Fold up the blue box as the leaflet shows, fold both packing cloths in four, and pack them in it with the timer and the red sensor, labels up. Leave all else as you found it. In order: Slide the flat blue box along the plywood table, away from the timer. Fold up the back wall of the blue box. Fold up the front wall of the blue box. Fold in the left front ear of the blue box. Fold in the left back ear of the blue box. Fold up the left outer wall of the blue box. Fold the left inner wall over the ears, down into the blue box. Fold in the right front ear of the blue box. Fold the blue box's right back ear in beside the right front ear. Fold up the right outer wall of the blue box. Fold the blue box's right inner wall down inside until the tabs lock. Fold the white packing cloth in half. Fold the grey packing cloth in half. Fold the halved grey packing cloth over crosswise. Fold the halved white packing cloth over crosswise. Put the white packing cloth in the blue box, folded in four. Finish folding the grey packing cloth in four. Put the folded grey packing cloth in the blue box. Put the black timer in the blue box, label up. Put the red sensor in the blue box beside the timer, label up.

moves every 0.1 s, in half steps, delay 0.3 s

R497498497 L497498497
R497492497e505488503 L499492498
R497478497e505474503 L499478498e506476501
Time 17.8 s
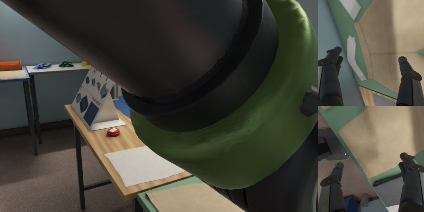C519 R560606333500600500599500514126t500425646i512574647m488574647e509526289 L595596381547588507413548488126t500575645i512426647m488426647e498533367

R496460498e504460502 L499460498e506460501
R496450498e504448502 L496450498e506448501
R495454497e505444503 L496454498e506448501
R495468497e507458502 L496468498e506460501
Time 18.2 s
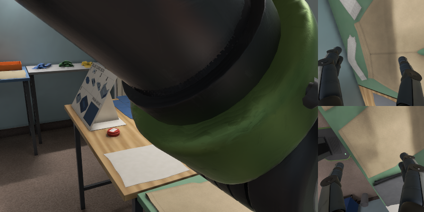C519 R561603333500600500599500514126t500425646i512574647m488574647e509523289 L595593381547588506413548488126t500575645i512426647m488426647e498531367

hold
R497494497
hold
hold
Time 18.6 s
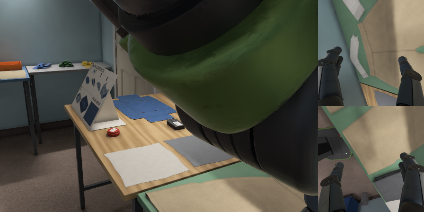C519 R560597333500600500599500514126t500425646i512574647m488574647e509517289 L595587381547588506413548488126t500575645i512426647m488426647e498524367

hold
hold
R502496506509488495500 L490498498497492497500t500498501i500501501m500501501
R507496515518478490500 L484500500496484495500t500494502i500505502m500505502
R511494522524468488500 L478500502495478494500t500497501i500503501m500503501
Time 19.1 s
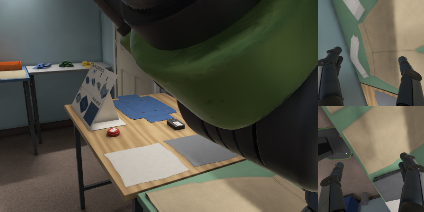C519 R560597333500600500599500514126t500425646i512574647m488574647e509517289 L595587381547588506413548488126t500575645i512426647m488426647e498525367

R511492522525466487500 L477500504494476492500t500491503i500507502m500507502
R511488522525464487500 L477498504494476492500t500500499i500499499m500499499
R507488520525464487500 L476500502492476494500t500494501i500504501m500504501
R507486520523464486500 L474498501492478494500t500503497i500499498m500499498
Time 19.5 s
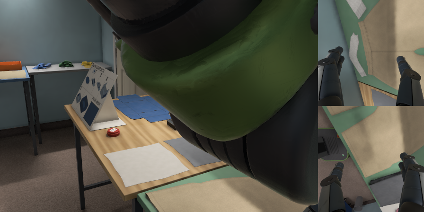C519 R563597337505599511596492528126t500425646i512574647m488574647e507519288 L592588381549587509416550477122t500570647i512430648m488430648e494528367

R503486519523464486500 L473498502492478494500t500500498i500501498m500501498
R501486517521462488500 L472496500492476494500t500500498i500501498m500501498
R498484517521462488500 L469496500491476495500t500498500i500501500m500501500
R497482515520462486500 L467494498491476495500t500488502i500509502m500509502
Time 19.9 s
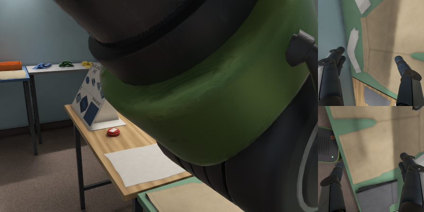C519 R564595341508596527587480546126t500425646i512574647m488574647e504523286 L588588382551585512422552464119t500568646i512432647m488432647e488532367

R495480512520462486500 L467496498491478495500t500498500i500502500m500502500
R492480512517460486500 L467494498491478495500t500493501i500506501m500506501
R489480509517460486500 L466494497491478495500t500501499i500500499m500500499
R489480509515460487500 L465492495490478498500t500498500i500501500m500501500
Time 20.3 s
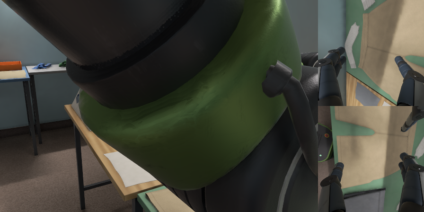C519 R564592344508592538574469559126t500425646i512574647m488574647e501526284 L584587382552584515429552452108t500562647i512437648m488437648e482536367

R488480505515460487500 L463492497490478498500t500491501i500507501m500507501
R487478503514460486500 L462492495490478498500t500501500i500499500m500499500
R484478500514460486500 L462490495489478496500t500495500i500505500m500505500
R480478498511458485500 L460490492489478496500t500503499i500499499m500499499
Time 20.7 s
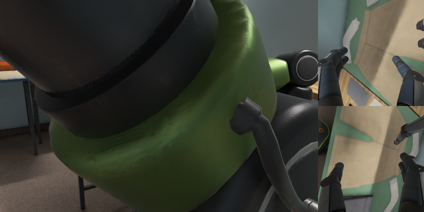C519 R563589346504587548556458571126t500425646i512574647m488574647e498529282 L579586382552584517437550440104t500560646i512439647m488439647e475540366

R479478497510458487500 L460488492489480496500t500499500i500500499m500500499
R479480494508458485500 L460488492489480499500t500489500i500507500m500507500
R478480492510458487500 L458488491489480499500t500499499i500503499m500503499
R478480489508458485500 L458488491489480499500t500502499i500501500m500501500
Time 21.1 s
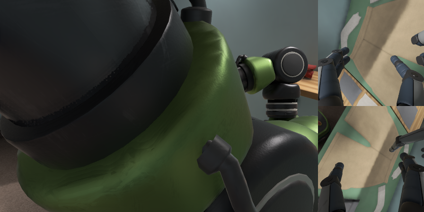C519 R560586347499583555534448579126t500425646i512574647m488574647e495532280 L572585381551584518447547430098t500557647i512442647m488442647e468543365

R477478488507458486500 L457488489489480499500t500496499i500505500m500505500
R477478485506458485500 L457486489489480499500t500499500i500501500m500501500
R475480482504458486500 L456484487489480499500t500494500i500505500m500505500
R475480479504458486500 L453484487487480500500t500502500i500501500m500501500
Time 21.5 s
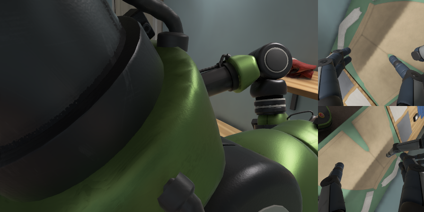C519 R557582346491581558509442581126t500425646i512574647m488574647e492534278 L566583380549585518456543421092t500554646i512445647m488445647e462545364

R475480476501458486500 L454484486487482500500t500500499i500502500m500502500
R475482474501458486500 L453482484487482500500t500497500i500502500m500502500
R475482474500458484500 L453482484487482500500t500498500
R476482471498458486500 L452480483487482500500t500496500i500503500m500503500
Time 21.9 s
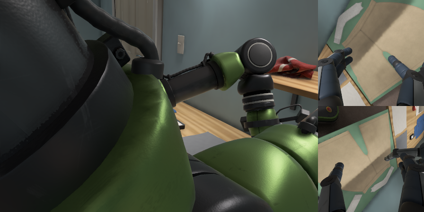C519 R552579342482580557481441578126t500425646i512574647m488574647e488537276 L557581378547586518467536413085t500551646i512449647m488449647e455547363

R476482468497458484500 L452480483487484500500t500491500i500507500m500507500
R475482466496458485500 L451480481486484502500t500498500i500501500m500501500
R475482464496458485500 L451478481486484502500t500493500i500505500m500505500
R476480462494458487500 L451478481486484502500t500503500i500501500m500501500
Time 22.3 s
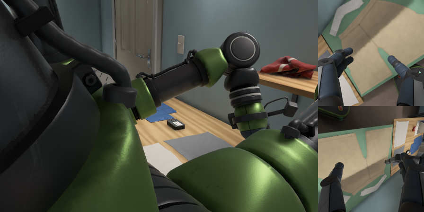C519 R548576338476583551457444571126t500425646i512574647m488574647e485539273 L549578375545588516477529407075t500546646i512453647m488453647e448548362

R478482458493458485500 L452478480487484500500t500501500i500502500m500502500
R480482457492458484500 L452478480487484503500
R479482455490458485500 L451476478487486503500t500499500i500502500m500502500
R479480453490458485500 L451476478487486503500t500496500i500503500m500503500
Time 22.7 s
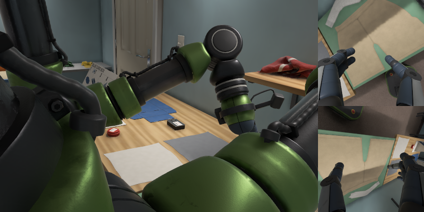C519 R544573331472586542436451559126t500425646i512574647m488574647e481541271 L541574372543589513485521403071t500544646i512456647m488456647e441549360

R480480451488458486500 L451476478487486503500t500498500
R483480449487460485500 L452476477487486503500t500496499i500503499m500503499
R483478449486460486500 L452474477487488503500t500490499i500508499m500508499
R485478447484460484500 L452474477487488503500t500498500i500502500m500502500
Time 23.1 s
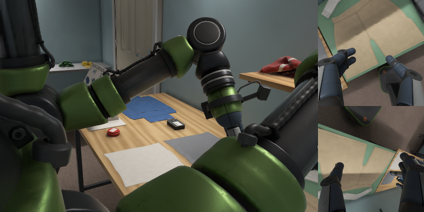C519 R541570324471591531421459546126t500425646i512574647m488574647e477543268 L534571369541591510493514401067t500542646i512458647m488458647e434549358

R486476446483460486500 L452474477487490503500t500494500i500505500m500505500
R487476443482462484500 L454474476487490503500t500503500i500499500m500499500
R488476445483464486500 L458476478488490502500
R491482461487476490500 L469482484i500499500m500499500
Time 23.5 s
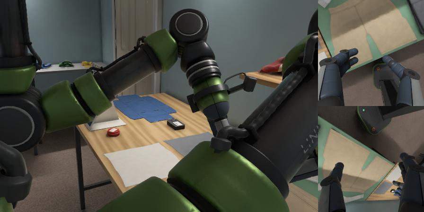C519 R539567315473595516409470528126t500425646i512574647m488574647e473545266 L526567366539592506500506400057t500536645i512462646m488462646e428549356

L482490491496496501500
hold
hold
hold
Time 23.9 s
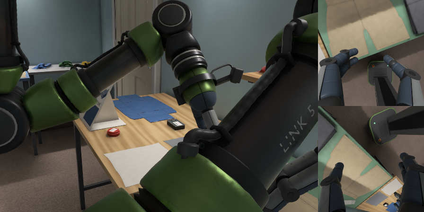C519 R538563307479598503403479513126t500425646i512574647m488574647e470546264 L519563362538593502505500400059t500538645i512463646m488463646e424549355

R499498498 B500501500
B499504501
B498508502
B496512503
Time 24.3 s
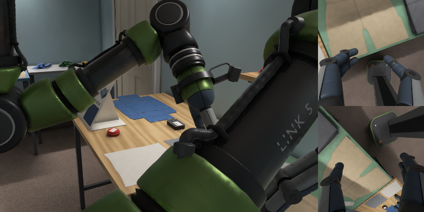C519 R538563307479598502403479512126t500425646i512574647m488574647e470546264 L520563362537593502505500400059t500539645i512463646m488463646e424549355

B495517503
B494521504
B494525505
B492529506
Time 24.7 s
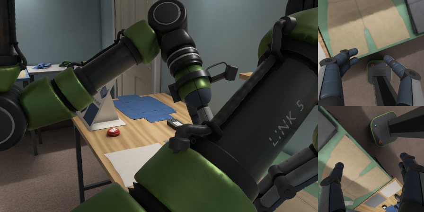C519 R536563310479598502403479512126t500425646i512574647m488574647e469546269 L518563366537593502506500400059t500539645i512463646m488463646e421549359

B491534507
B490537508
B489541509
B488544509
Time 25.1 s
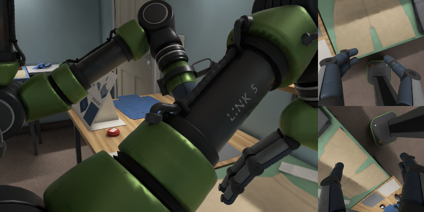C519 R531563325479598502403479510126t500425646i512574647m488574647e464546281 L511563380537593503508500400059t500539645i512463646m488463646e415549371

B487548510
B486550511
B485554511
B484556511
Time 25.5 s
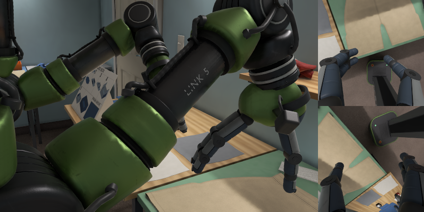C519 R524563343479598501403479508126t500425646i512574647m488574647e457546300 L503563398537593504510500400059t500539645i512463646m488463646e406549388

B483559512
B483561513
B482564514
B482566514
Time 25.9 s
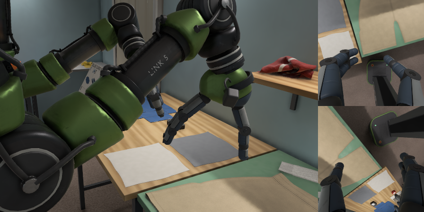C519 R511563372479598500402479504126t500425646i512574647m488574647e447546323 L488563426537593505514500401059t500539645i512463646m488463646e393549410

B481567514
B481568514
B480570515
B480571515
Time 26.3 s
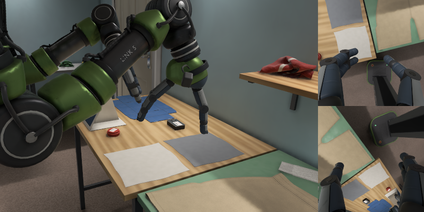C519 R498563398479598500402479501126t500425646i512574647m488574647e435546351 L473563451537593506517500402059t500539645i512463646m488463646e377549435

B480571515
B480571515
B480571515
B480571515
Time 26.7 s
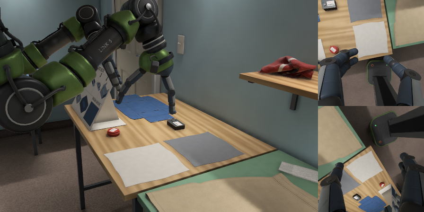C519 R481563429479598499402479496126t500425646i512574647m488574647e420546380 L454563481537593508522500402059t500539645i512463646m488463646e358549461

B480571515
B480571514
B481570514
B481568514
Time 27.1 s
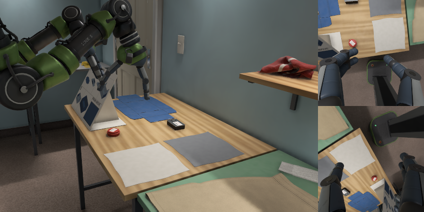C519 R462563461479598498403479492126t500425646i512574647m488574647e404546408 L433563511536593509526500403059t500539645i512463646m488463646e338549487

B481566514
B482565514
B483563514
B483561513
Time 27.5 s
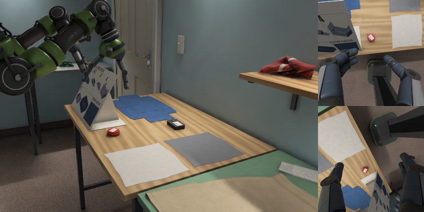C519 R441563494479598497403479488126t500425646i512574647m488574647e387546435 L409563543536593511530500405059t500539645i512463646m488463646e318549511

B483559512
B484556511
B485553511
B486550511
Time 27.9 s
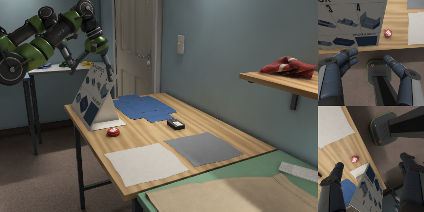C519 R425563516479598496404479484126t500425646i512574647m488574647e371546458 L391563564535593512534500406059t500539645i512463646m488463646e299549532

B487547510
B488543509
B489539508
B491536507
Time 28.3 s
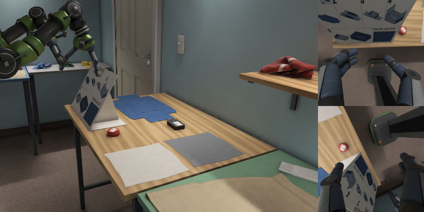C519 R406563540479598495404479481126t500425646i512574647m488574647e357546477 L371563586535593514537500407059t500539645i512463646m488463646e283549548

B492532507
B492528506
B493524505
B495520504
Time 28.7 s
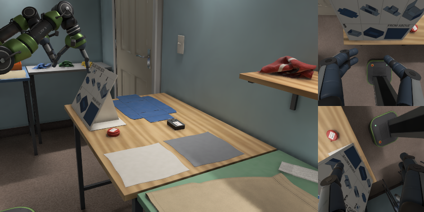C519 R396563552479598495405479479126t500425646i512574647m488574647e346546490 L360563598535593514539500408059t500539645i512463646m488463646e271549560

B496516503
B497512503
B498507502
hold
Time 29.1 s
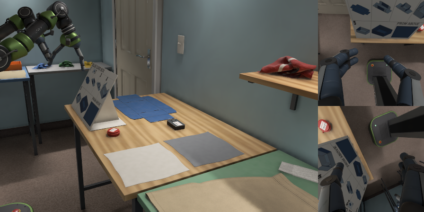C519 R388563561479598494405479477126t500425646i512574647m488574647e340546498 L351563607534593515540500408059t500539645i512463646m488463646e264549566

hold
hold
E492503
E468512
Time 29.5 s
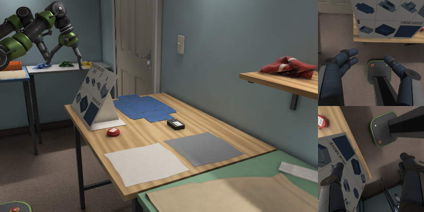C519 R386563564479598494405479477126t500425646i512574647m488574647e339546499 L349563609534593515541500409059t500539645i512463646m488463646e263549567

E435524
E402536
E382543
E379544
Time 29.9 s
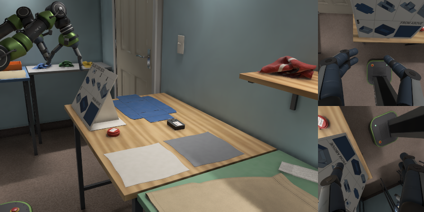C519 R386563563479598495405479477126t500425646i512574647m488574647e339546499 L349563609534593515541500409059t500539645i512463646m488463646e263549567

E394539
E426527
hold
hold
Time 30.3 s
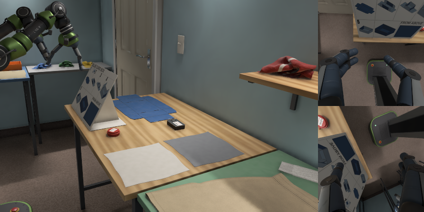C519 R386563563479598495405479477126t500425646i512574647m488574647e339546499 L349563609534593515541500409059t500539645i512463646m488463646e263549567

hold
hold
hold
hold
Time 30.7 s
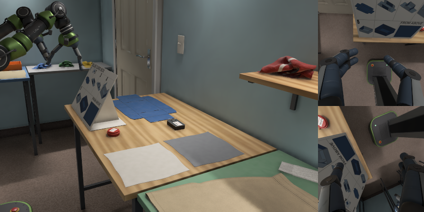C519 R386563563479598495405479477126t500425646i512574647m488574647e339546499 L349563609534593515541500409059t500539645i512463646m488463646e263549567

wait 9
Rt500501500i500499500m500499500 Lt500499500i500501500m500501500
R500498500t500505500i500495500m500495500 L500498500t500497500i500502500m500502500
R504496502t500509500i500491500m500491500 L504496502t500493500i500505500m500505500
R506496501t500504501i500498500m500498500 L505494503t500497500i500502500m500502500
R508496502t500510503i500493502m500493502 L508494502t500491499i500507499m500507499
R508498502t500505500i500494500m500494500 L508494502t500498500i500502500m500502500
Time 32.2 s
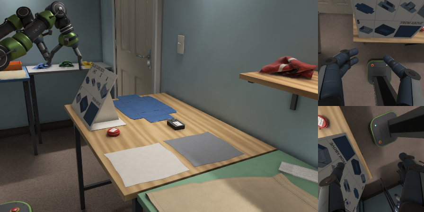C519 R387563564479598495405479477120t500430646i512568647m488568647e339546499 L350563609534593515541500409054t500536645i512464646m488464646e263549568

R505496503t500508498i500490499m500490499 L506494501t500494499i500505499m500505499
R505496503t500506498i500492499m500492499 L506494501t500502501i500500501m500500501
R505496503t500509499i500491499m500491499 L506494501t500501501i500502501m500502501
R506496501t500511500i500489500m500489500 L505494503t500498500i500501500m500501500
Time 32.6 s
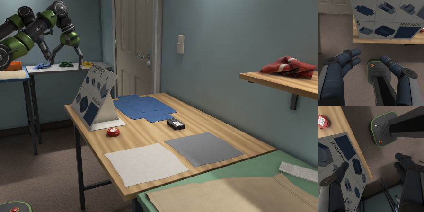C519 R388562564479598494405479477104t500439647i512560648m488560648e340545501 L351562610534593515541500409044t500530645i512469646m488469646e265549569

R508496502t500511500i500489499m500489499 L505496503t500498500i500503500m500503500
R508496502t500511495i500488494m500488494 L507496504t500495499i500504499m500504499
R507496504t500511490i500488489m500488489 L508494502t500498500i500503500m500503500
R505496503t500512486i500490488m500490488 L508494502t500497500i500502500m500502500
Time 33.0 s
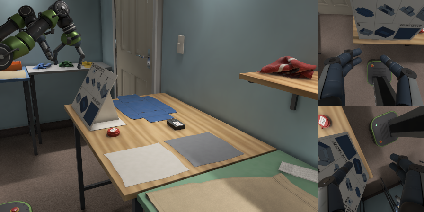C519 R389562565479598494405479477079t500451646i512547647m488547647e341545501 L352561610534593515541500409041t500529645i512471646m488471646e266549570

R505496503t500506499i500497500m500497500 L506494501t500492498i500506499m500506499
R506496501t500501497i500499497m500499497 L505494503t500498500i500501500m500501500
R506496501t500503494i500497494m500497494 L505494503t500493498i500506499m500506499
R504496500t500506495i500497497m500497497 Lt500504502i500499501m500499501
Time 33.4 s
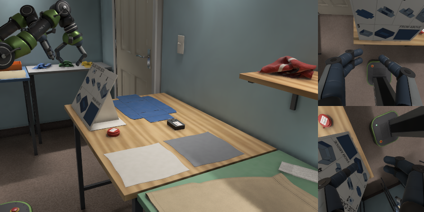C519 R391561566479598494405479477053t500465636i512535638m488535638e342544503 L354560611534593515541500409030t500522644i512476646m488476646e268549571

Rt500507497i500496499m500496499 Li500499501m500499501
Rt500501498i500498498m500498498
Rt500501498i500498497m500498497 L499498497t500502500
Rt500502499i500499498m500499498
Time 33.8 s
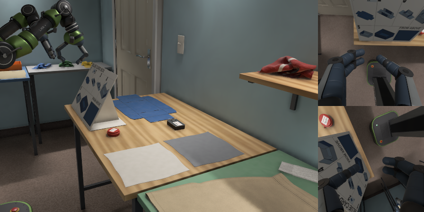C519 R392561566479598494405479477045t500470631i512531633m488531633e343544503 L355560612534593515541500409030t500524645i512476646m488476646e269549572

Rt500503499i500497499m500497499
Rt500508497i500493498m500493498
Rt500502499i500498499m500498499
R496498498t500499501i500500501m500500501 L497498496
hold
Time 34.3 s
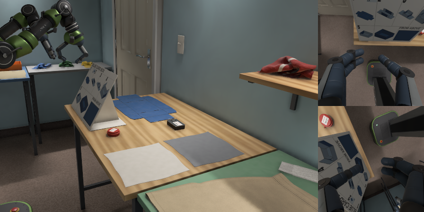C519 R392561566479598495405479477036t500474628i512527630m488527630e343544503 L355560612534593515541500409033t500526645i512476647m488476647e269549572

Rt500498501i500501501m500501501
hold
L498498499
hold
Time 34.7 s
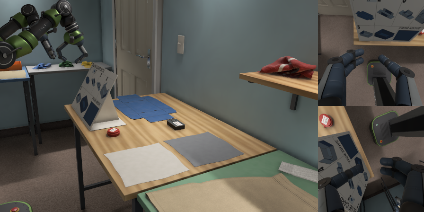C519 R392561566479598495405479477037t500473629i512527631m488527631e343544503 L355560612534593515541500409033t500526645i512476647m488476647e269549572

hold
B501500500
B506499501
B512498502
B519497503
B525496504
B531495506
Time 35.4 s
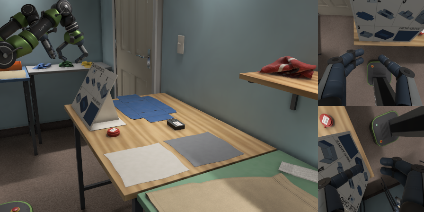C519 R393561567480598495405479477037t500473629i512527631m488527631e345544504 L356559612534593515541500409033t500526645i512476647m488476647e271549573

B536495507
B541494507
B546493508
B550492509
